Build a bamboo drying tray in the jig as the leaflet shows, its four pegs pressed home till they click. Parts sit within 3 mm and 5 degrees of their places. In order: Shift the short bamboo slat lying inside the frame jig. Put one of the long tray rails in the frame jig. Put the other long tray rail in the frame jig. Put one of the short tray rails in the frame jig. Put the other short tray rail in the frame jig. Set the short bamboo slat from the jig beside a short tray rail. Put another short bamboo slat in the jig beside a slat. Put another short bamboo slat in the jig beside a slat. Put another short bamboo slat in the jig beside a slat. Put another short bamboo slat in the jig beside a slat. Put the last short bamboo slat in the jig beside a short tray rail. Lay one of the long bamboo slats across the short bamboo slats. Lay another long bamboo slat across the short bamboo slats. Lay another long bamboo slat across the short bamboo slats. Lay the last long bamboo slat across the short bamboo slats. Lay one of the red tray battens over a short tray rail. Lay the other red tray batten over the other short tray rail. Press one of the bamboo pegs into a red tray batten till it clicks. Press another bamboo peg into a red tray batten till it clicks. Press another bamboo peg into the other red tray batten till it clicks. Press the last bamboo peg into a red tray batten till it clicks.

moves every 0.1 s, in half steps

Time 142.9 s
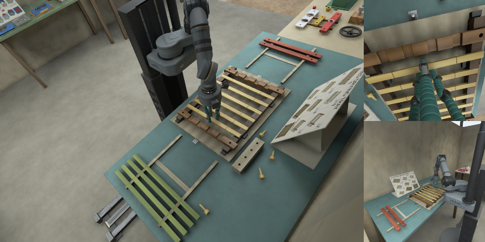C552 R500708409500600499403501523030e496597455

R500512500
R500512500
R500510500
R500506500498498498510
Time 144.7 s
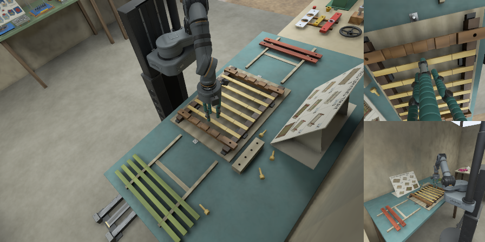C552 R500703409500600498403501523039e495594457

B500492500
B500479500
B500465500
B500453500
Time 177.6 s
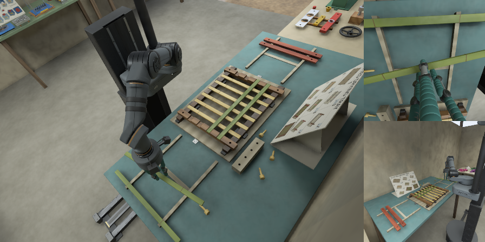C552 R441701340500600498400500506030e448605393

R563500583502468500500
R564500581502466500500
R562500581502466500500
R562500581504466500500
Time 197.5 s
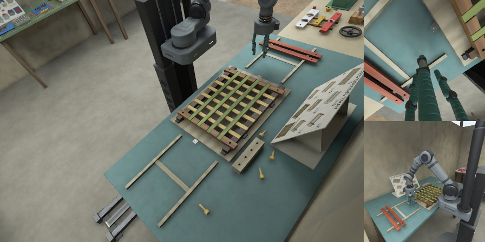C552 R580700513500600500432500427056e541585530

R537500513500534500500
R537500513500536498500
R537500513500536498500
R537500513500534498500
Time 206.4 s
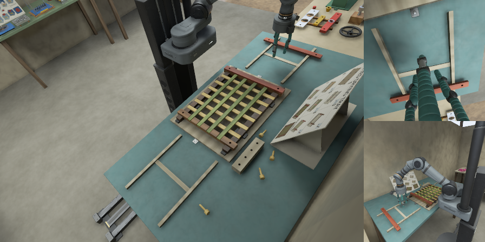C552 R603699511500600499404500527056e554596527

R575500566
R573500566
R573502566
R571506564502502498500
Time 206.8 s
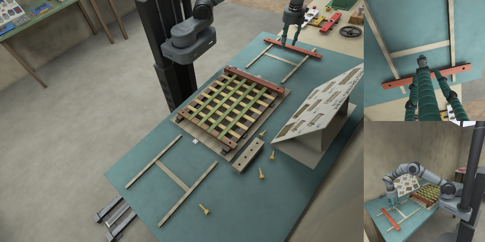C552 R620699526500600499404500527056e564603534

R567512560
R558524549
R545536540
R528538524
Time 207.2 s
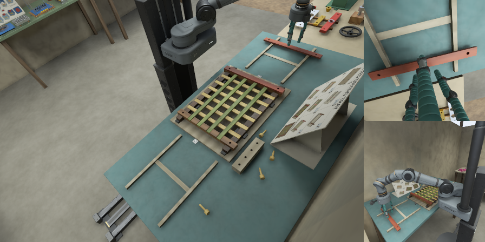C552 R631705537499600500404499528056e574614538

R513534509
R504520500
hold
hold
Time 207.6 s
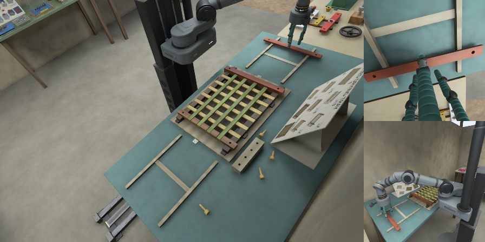C552 R632709537500600500404500528057e575618538

hold
R502508498
R502518496
R500520498500498500500
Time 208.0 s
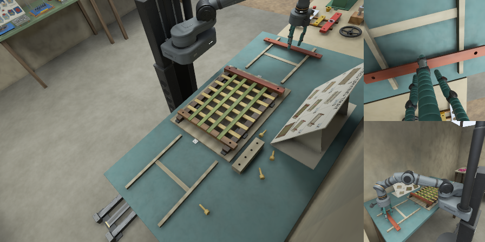C552 R632711537500600500404500528056e576619538

R500516500
R500510500
hold
hold
hold
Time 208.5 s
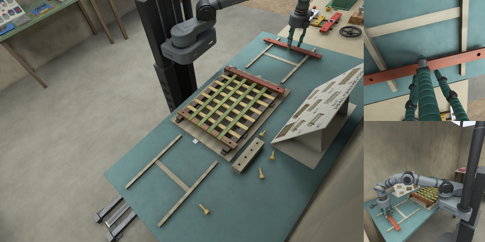C552 R632713537500600500404500527056e576620538

R500500500498500500477
hold
hold
hold
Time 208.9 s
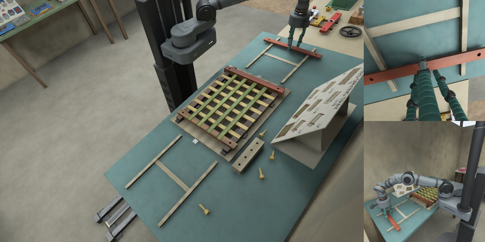C552 R632713537501600499404501527045e576620538

hold
hold
hold
hold
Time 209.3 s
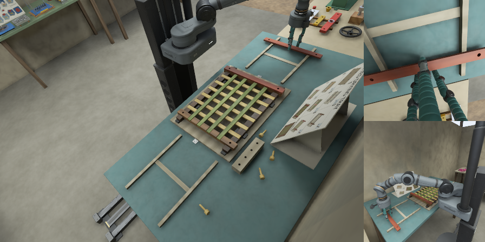C552 R632713537501600499404501527044e576620538

R500498500
R500490500e494496502
R498476500e494490502
R493458493e488476499
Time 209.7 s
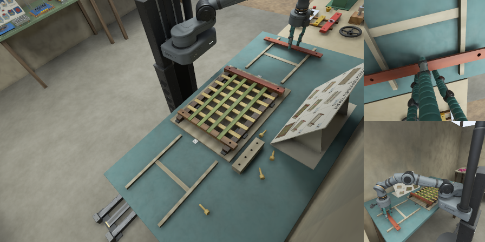C552 R632711537501600499404501527043e575619539

R483446483
R463448465502500500500
R442458445
R429474434
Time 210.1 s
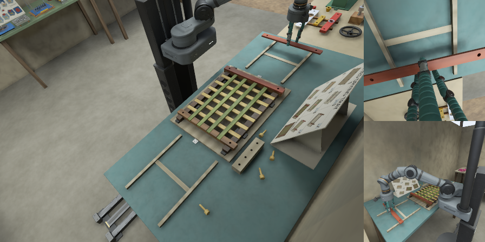C552 R626701531502600500404502527043e568607536

R425490432
R425500430
R424500428
R424500428
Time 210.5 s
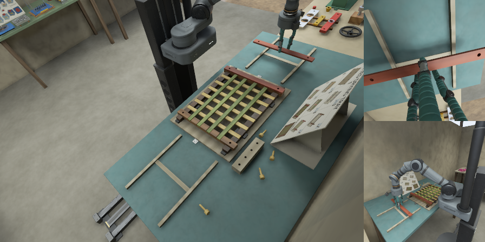C552 R608699513502600500404502527043e557597529

R424500428
R425500430e458480469
R425500430500498502500e461488467
R425500430
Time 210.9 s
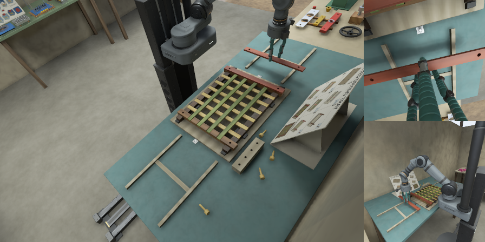C552 R593699499502600500404502527043e547592521

R425500430
R428500428
R428500428
R425498430
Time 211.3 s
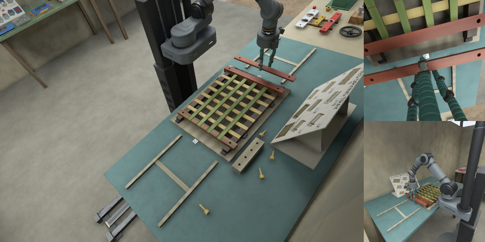C552 R574699481501600500403501526043e539589512

R425498430
R426500428
R426500428500498502500
R427500430
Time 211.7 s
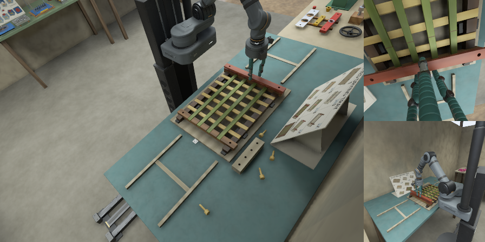C552 R558699465501600500403501525043e532587502

R425500430e467506457
R425500430
R426498428
R428500428
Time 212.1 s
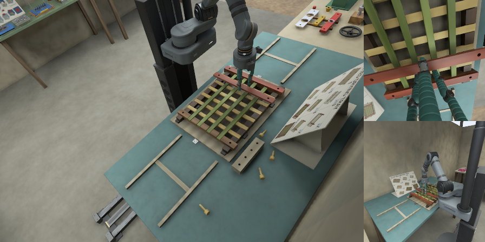C552 R541699449501600500403501525043e525588492

R428500428
R426500428500500500500
R426500428
R428500428
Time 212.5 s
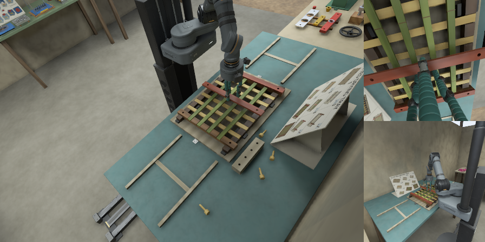C552 R524699433501600501403500525043e517590479

R427500430e466522453
R426500428e464526449
R425500430
R428500428
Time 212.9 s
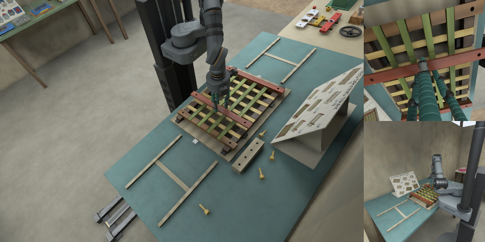C552 R510699419500600501403500525043e510595467

R429502430498498500500
R435506436
R442510445
R461516461
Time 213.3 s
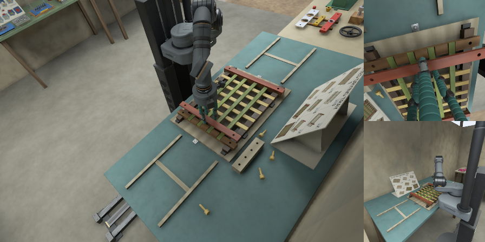C552 R495700404500600501403500524043e502600454

R476520476
R491512491
hold
hold
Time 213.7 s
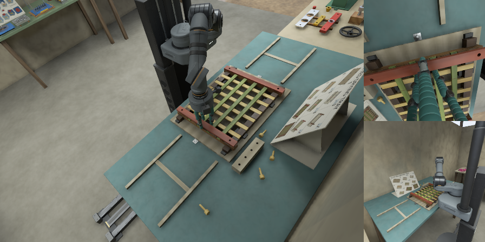C552 R490703400500600500403500524043e500602451

R500500500
R500502500
R500508498
R502512498498500502500
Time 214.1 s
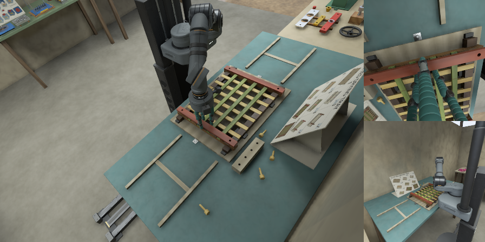C552 R490704400500600500403500524043e500603451

R500510498
R500506500
R500504500
R500504500500500500510
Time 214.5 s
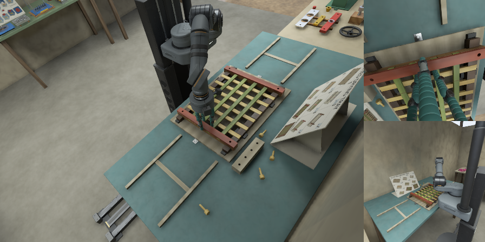C552 R490705399500600499403500524043e500604451

R500502500500500500509
hold
hold
hold
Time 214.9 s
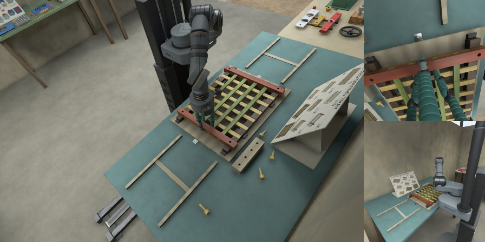C552 R490706399500600499403500524050e500604451

R500502500
hold
hold
R500488500
R500476500
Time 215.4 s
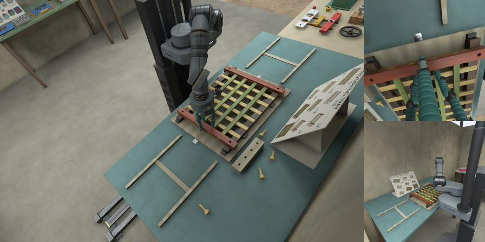C552 R490705399500600499403500524053e500603451

R500472500
R500478502
R500488500
hold
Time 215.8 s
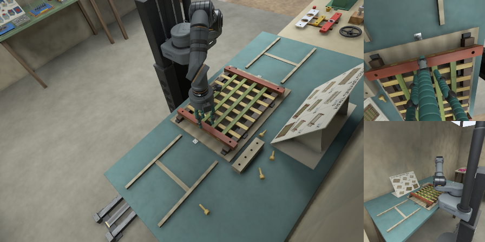C552 R491700400499600499403500524052e500601453

hold
R500500500 B500499500
B500496500
B500490500
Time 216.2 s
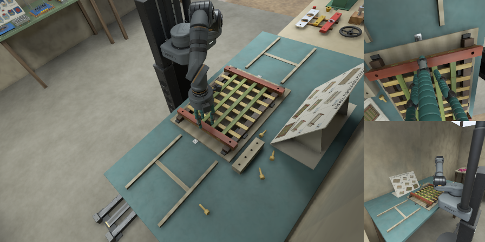C552 R490700399499600499403500524052e500601452

B500482500
B500474500
B500467500
B500461500
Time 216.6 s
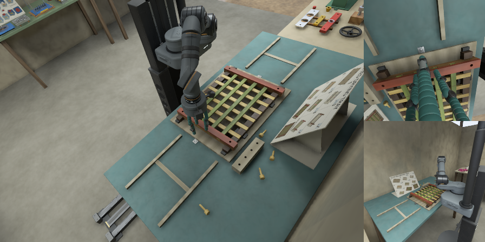C552 R483700392499600499403500524052e492601444

B500455501
B500450501
B501445500
B501440500
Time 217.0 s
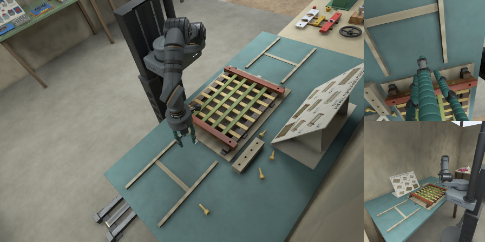C552 R465700373499600499403500524052e477601429

B500436500
B500434501
B500432501
B500431500
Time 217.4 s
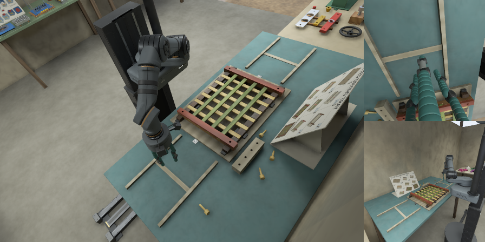C552 R444700352500600499403500524052e457601408

B500430500
B501430500
B501431501
B500434501
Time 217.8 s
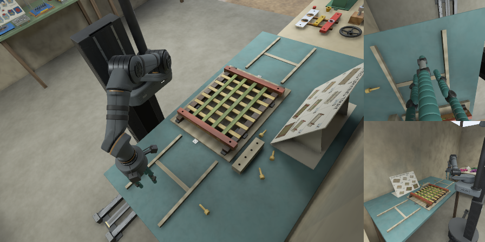C552 R423700330500600499403500524052e435601385

B500437500
B500440500
B500444500
B500448500
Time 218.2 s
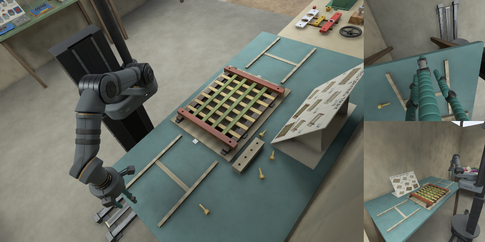C552 R407700313500600499403500524052e416601366

B500454500
B500460501
B500466501
B500473500
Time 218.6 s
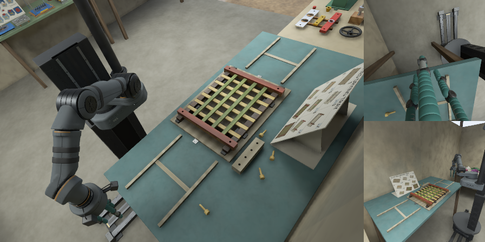C552 R394700300500600499403500524052e403601353

B500480500
B500488500
B500495500
hold
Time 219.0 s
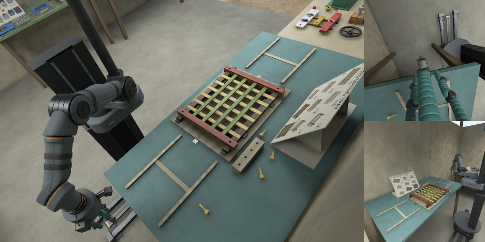C552 R390700296500600499403500524052e399601349

hold
hold
hold
R514492499500502500481
